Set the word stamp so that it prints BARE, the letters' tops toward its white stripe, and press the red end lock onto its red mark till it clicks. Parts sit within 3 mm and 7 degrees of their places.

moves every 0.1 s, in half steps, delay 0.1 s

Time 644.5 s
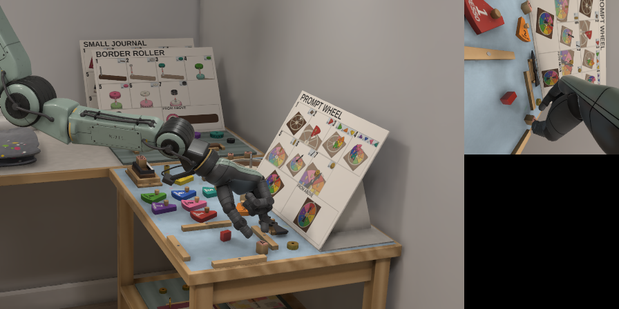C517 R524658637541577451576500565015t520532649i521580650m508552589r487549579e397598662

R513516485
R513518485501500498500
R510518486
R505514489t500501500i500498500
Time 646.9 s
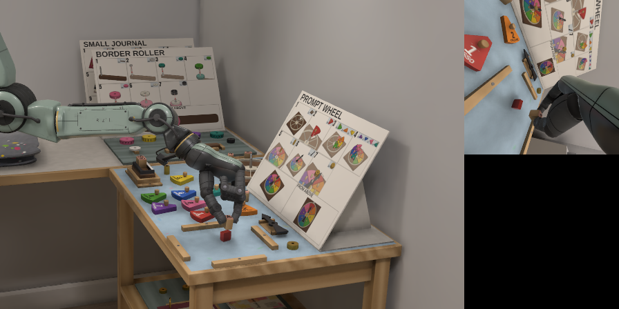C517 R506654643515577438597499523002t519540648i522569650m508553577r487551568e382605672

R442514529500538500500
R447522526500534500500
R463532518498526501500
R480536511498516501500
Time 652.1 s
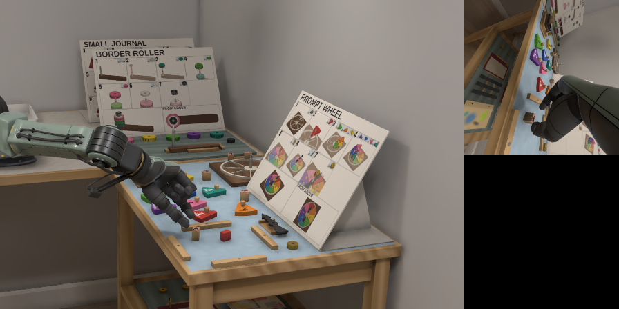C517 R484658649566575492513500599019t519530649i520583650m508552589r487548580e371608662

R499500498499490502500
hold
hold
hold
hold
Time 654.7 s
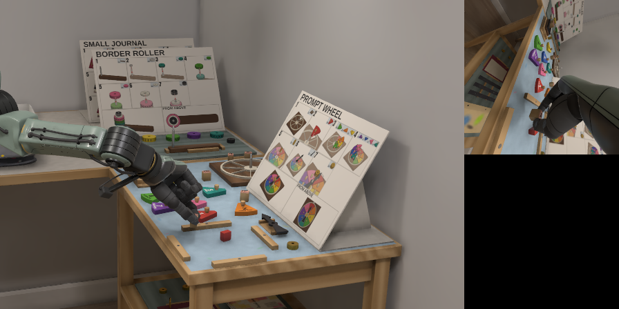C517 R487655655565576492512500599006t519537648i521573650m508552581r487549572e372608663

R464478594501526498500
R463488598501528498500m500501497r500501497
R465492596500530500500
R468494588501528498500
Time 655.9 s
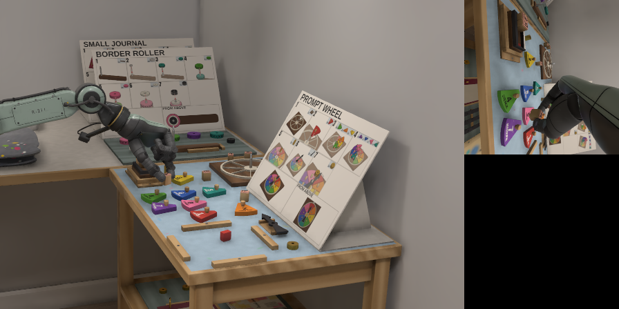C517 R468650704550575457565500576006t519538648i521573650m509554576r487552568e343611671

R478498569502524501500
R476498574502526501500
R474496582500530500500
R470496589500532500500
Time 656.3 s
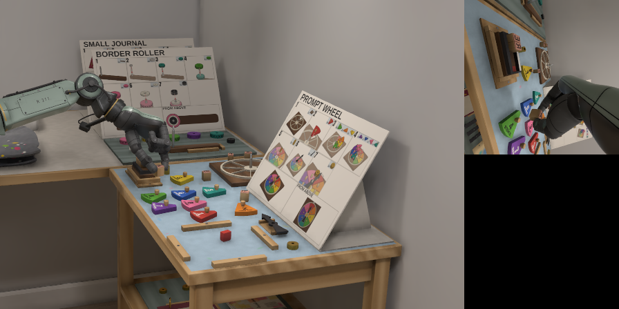C517 R462650720541575448579500561006t519538648i521573650m509554576r487552568e350611674

R468496595501530502500
R465500596501528502500
R467504590499524502500
R472510581499520502500
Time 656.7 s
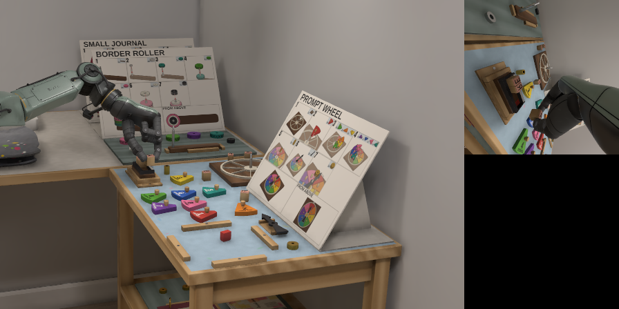C517 R454650740529575441590499543006t519538648i521573650m509554576r487552568e360609689

R480516561502514501500
R488518534502506501500
R494514513501502502500
Rt504518495
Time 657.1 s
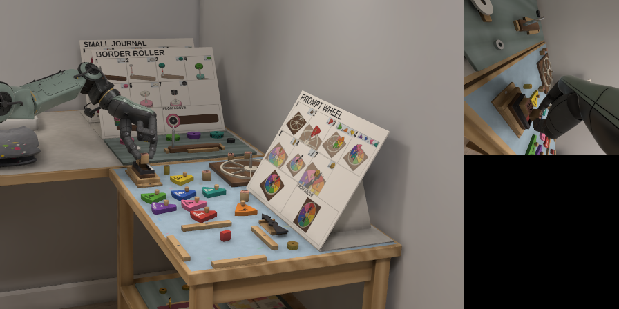C517 R450653749525575439593500537006t519538648i521573650m509554576r487552568e363607697

hold
R501500498500500500500
hold
hold
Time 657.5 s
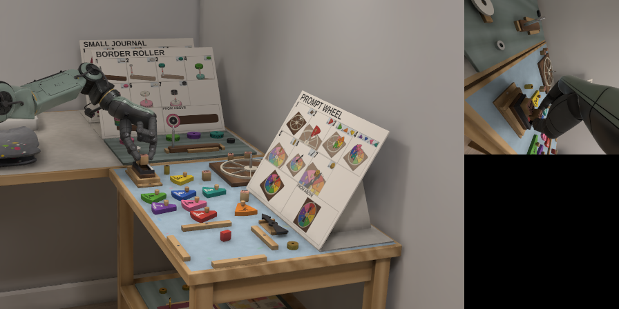C517 R450653749524575439593500537006t520538648i521573650m509554576r487552568e363607697

R500500500
hold
R500502500500502500500
R499502502
R499502502500504500500
R499504502
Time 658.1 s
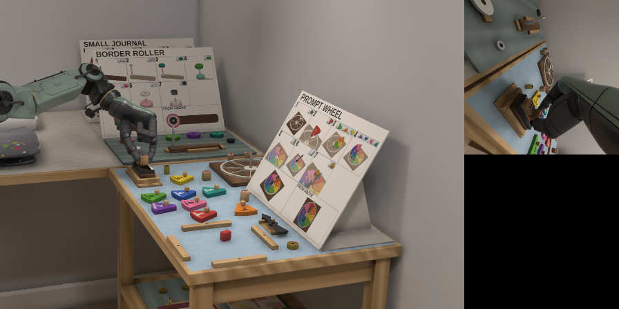C517 R450654749523575439594500535006t520538648i521573650m509554576r487552568e364607697

R500506500499504502500
R500508500
R501508502
R499510502
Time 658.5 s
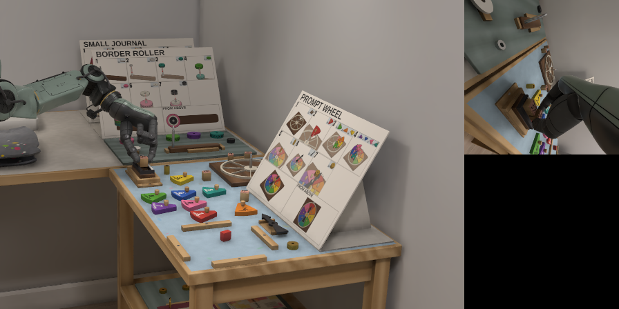C517 R450655749522575438594501533006t520538648i521573650m509554576r487552568e365606699

R500510500
R500508500
R499504502
R499500504
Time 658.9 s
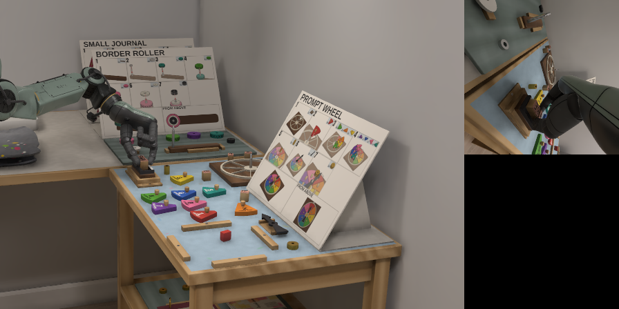C517 R450657750522575438594501534006t520538648i521573650m509554576r487552568e365606699

R499500504
Rt502518495
hold
hold
Rt501513496i502487496
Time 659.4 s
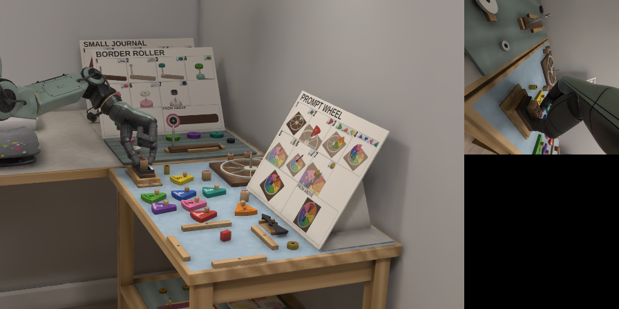C517 R450657750522575438594501534006t520538648i521573650m509554576r487552568e365606699

Rt500504499i500496499
Rt500499500i500501500
hold
Rt500499500
Ri500501500
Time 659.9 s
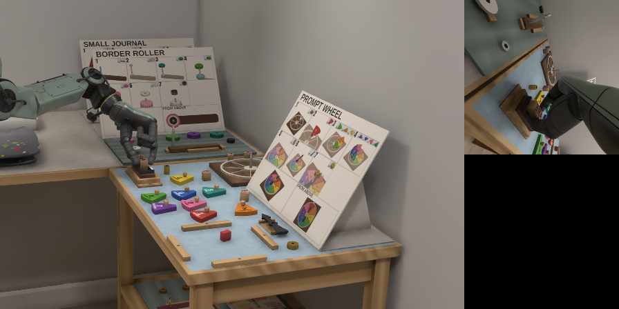C517 R450657750522575438594501534009t520536649i521575650m509554576r487552568e365606699

Rt501497500i500503500
Rt501495500i499506500m500500502r500498504
Rt500496500m500499509r500499506
Rt499499500i499502500m499499510r500499506
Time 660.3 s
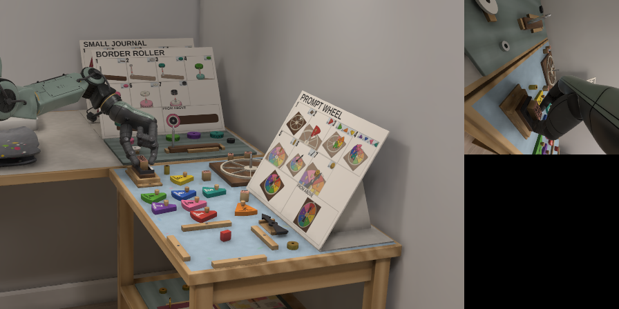C517 R450657750522575438594501534015t520532649i521579650m509553577r487551570e365606699

Rm500497506r500499506
Rm500499504r500498505
Rm500500503r500498504
hold
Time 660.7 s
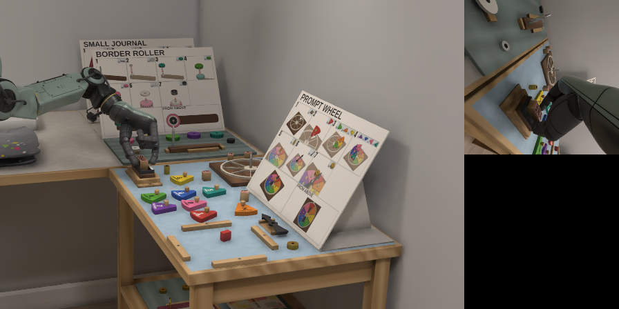C517 R450657750522575438594501534015t519532649i520580650m508551587r487549578e365606699

Rm500501502
R500496500t500501500r500500501
R500480500
R502466501502502501500
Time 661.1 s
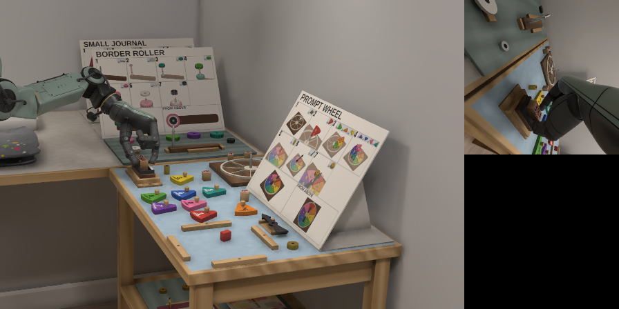C517 R450655750522575438594501534015t519532649i520580650m508552589r487548580e365606699

R515464498510512503500
R526472495517522505500
R532482497521526506500
R532490497524528505500
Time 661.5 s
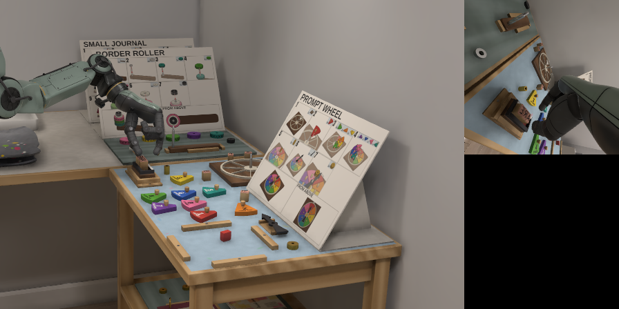C517 R454649750511583445598501521014t519533649i520580650m508552589r487548580e369605702

R531492494522528502500
R529494494523526500500
R526496495523526500500
R524498495523526500500
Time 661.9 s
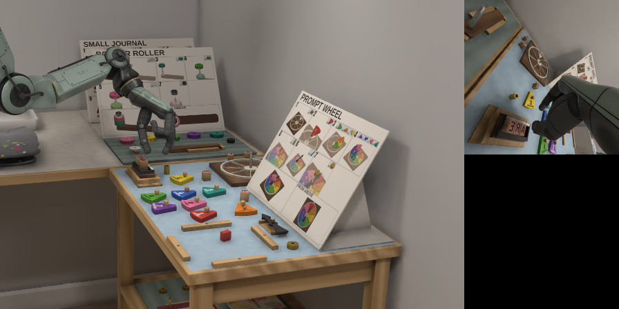C517 R460649749500591459600501500014t519533649i520580650m508552589r487548580e374603703

R524498495523526499500
R523500494522526496500
R521500494523526494500
R521500494523526494500
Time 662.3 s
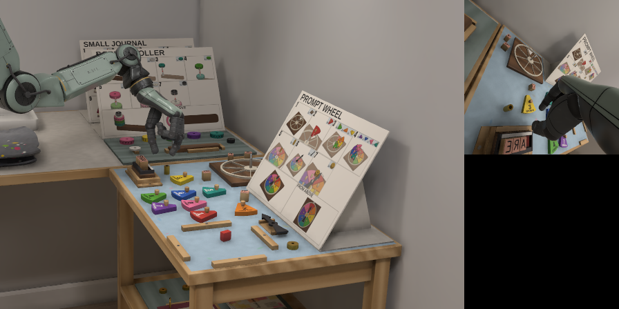C517 R465649749495597477598500480014t519533649i520580650m508552589r487548580e378602703

R521500494523526494500
R521500494521526494500
R518502495521526492500
R518502495520526489500
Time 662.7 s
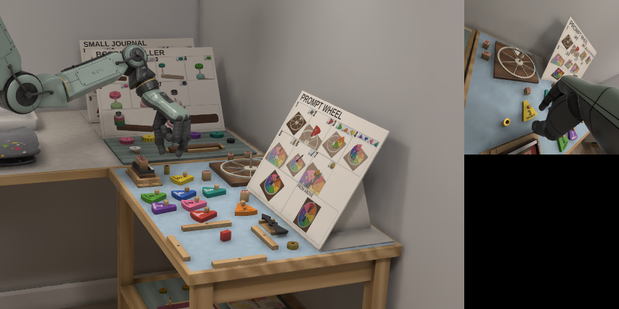C517 R469649749497600494592501461014t519533649i520580650m508552589r487548580e379602702

R518502495520526489500
R516502494520526489500
R516504496519526487500
R518506497519526485500
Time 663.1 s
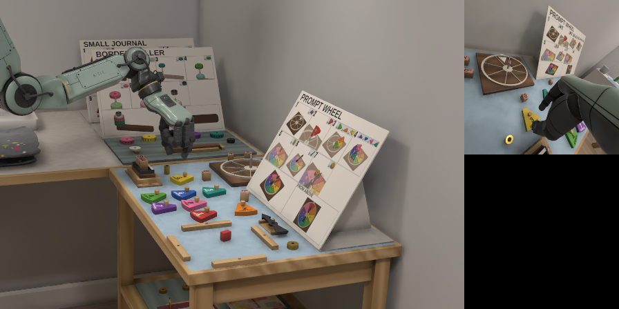C517 R474650748506599509582500443014t519533649i520580650m508552589r487548580e379603700

R518506497517526484500
R518506497517526484500
R518506497515526484500
R518508497515526484500
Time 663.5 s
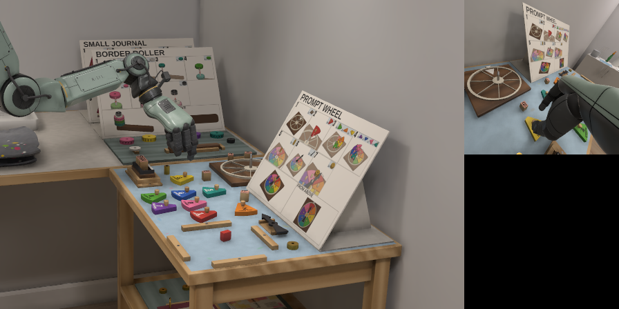C517 R478651748520596520569500428014t519533649i520580650m508552589r487548580e378603699

R517508499516528482500
R516510501514528481500
R518512501512526481500
R518516501510524480500
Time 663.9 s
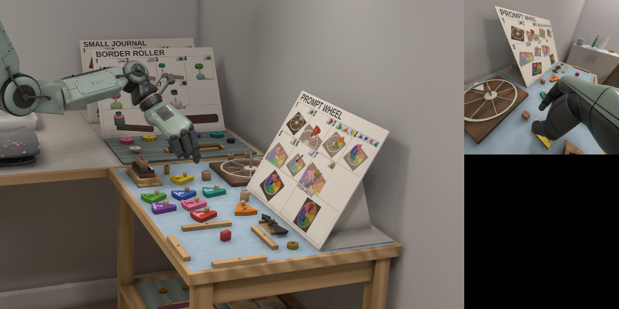C517 R483653748538589524553500415014t519533649i520580650m508552589r487548580e378603701

R516520503509524482500
R513522504509522484500
R510516503505514489500
R504512501502508492500
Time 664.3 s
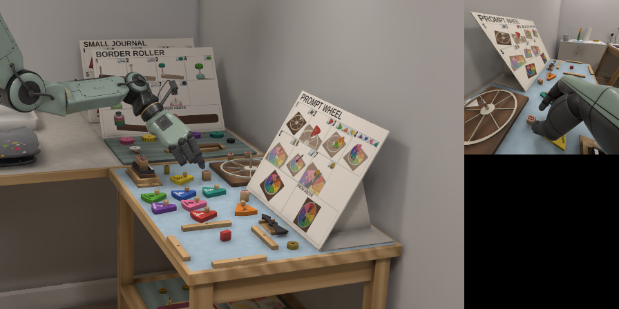C517 R487657749552583522539500408014t519533649i520580650m508552589r487548580e380601704

hold
hold
hold
R500500500
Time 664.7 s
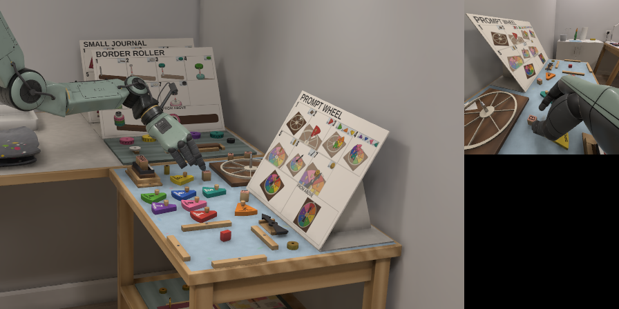C517 R487658749553582522538500407014t519533649i520580650m508552589r487548580e381601704

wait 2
R506508502
R511516505500502500500
R515520506
R517522507
R513518504
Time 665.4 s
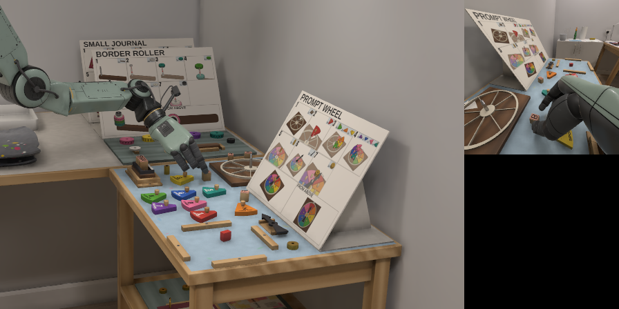C517 R489662750554582521537500407014t519533649i520580650m508552589r487548580e384598707

R510514503t500502500i500497500
R506510502t500505500i501494500
R505506504i501494500
Rt500504500i501494500
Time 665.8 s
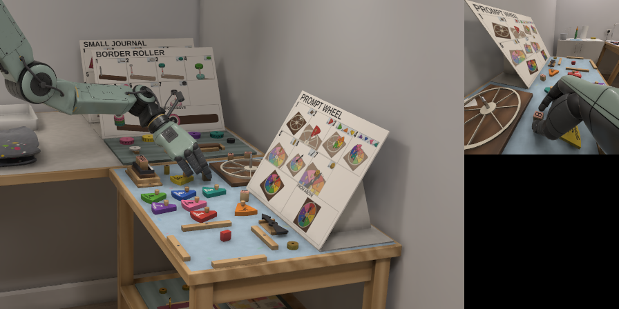C517 R492664751554582521537500407009t520536649i521576650m508552589r487548580e386597709

Rt500504500i501494500
Rt500504500i501494500
Rt499500500i500498500
Rt501507498i501492497m500500499r500500499
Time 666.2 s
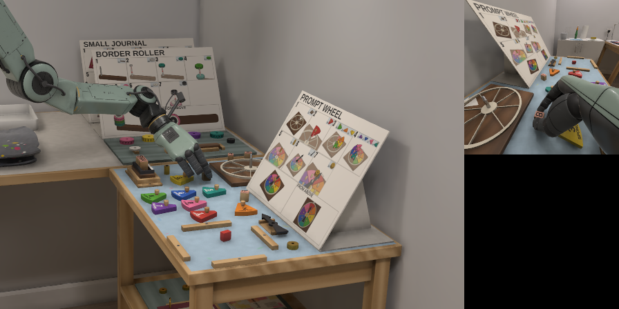C517 R492665751554582521537500407004t520539649i522571651m508552589r487548580e387596709

Rt501514495i502486494m500500496r500500496
Rt502520494i503481493
Ri503482493m500500496r500500496
R499500498m500500496r500500497
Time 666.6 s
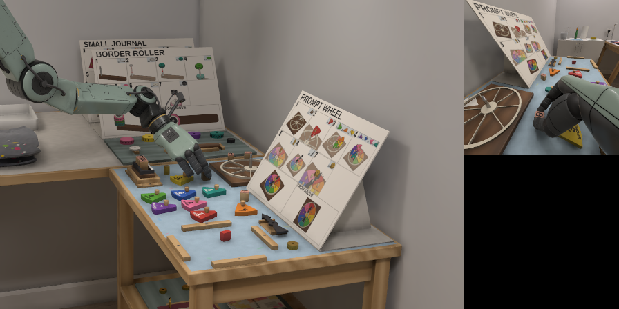C517 R492665751554582521537500407001t519540648i521569650m508552585r487548576e387597709

Rm500500496r500500497
Rm500500496r500501497
hold
Rt503518494m500500496r500501497
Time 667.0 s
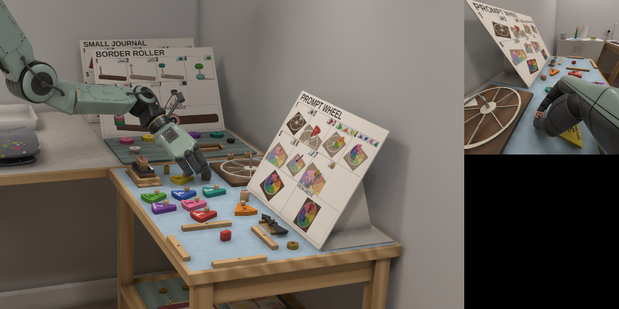C517 R492665751554582521537500407001t519540648i522569650m508552580r487549572e386597709

hold
R498490499m500501497r500501497
R499474498500496500500
R494466492500488500500
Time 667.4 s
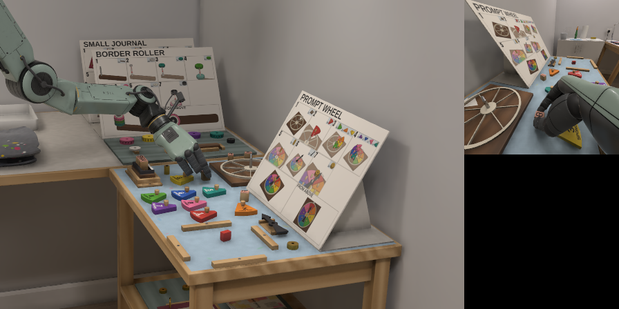C517 R491663751553582521537500407002t519540648i522569650m509553577r487550569e385598708

R488466484500478500500m500501499r500501499
R480472475500472500500
R477478472500468500500
R475486472501464498500
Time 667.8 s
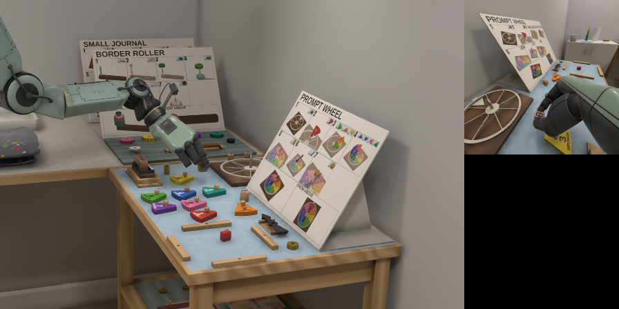C517 R488656747548582530553500415002t519540648i522569650m509554576r487551567e375605696

R475492472501464498500
R475496472500464500500
R476496474502464501500
R478498475502464499500
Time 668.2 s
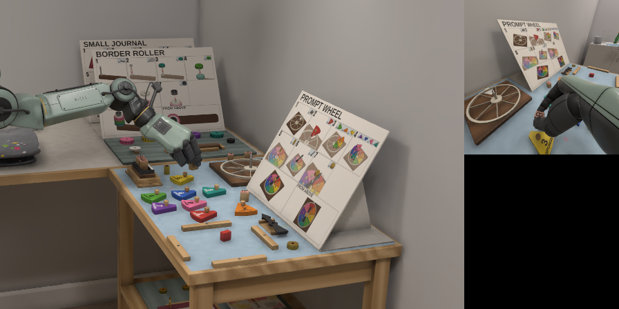C517 R482655742538582542574500433002t519540648i522569650m509554576r487551567e364609684

R478500475501464498500
R478500475501466498500
R478500475500466500500
R478500475500464500500
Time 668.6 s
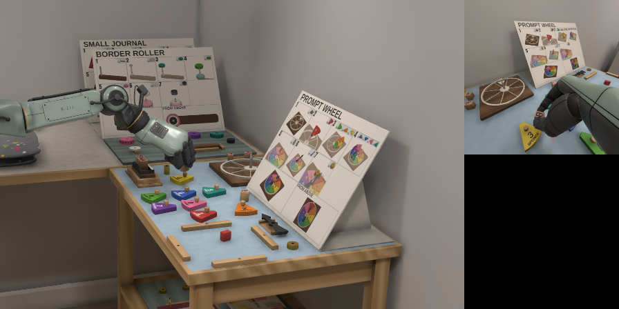C517 R477654737526582551589500455002t519540648i522569650m509554576r487551567e356610677

R478502475500464500500
R478504475500464500500
R478506475500464500500
R478510475500466500500
